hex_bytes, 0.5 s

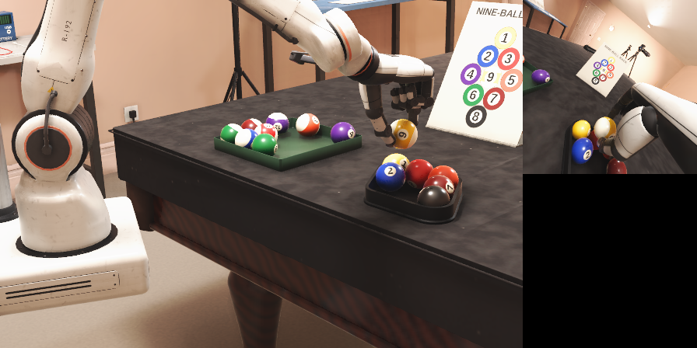R 246 405 1451, 24 94 24, 70 -34 63, 30, tips 22 32 177, 21 102 178, 9 64 89, -14 60 80, -31 59 72. Camera 534, -1 32 95, 100 5 0

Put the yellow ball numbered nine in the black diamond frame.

6086B094A74C7D187FE4E800800800800800800800800800800800800800800800
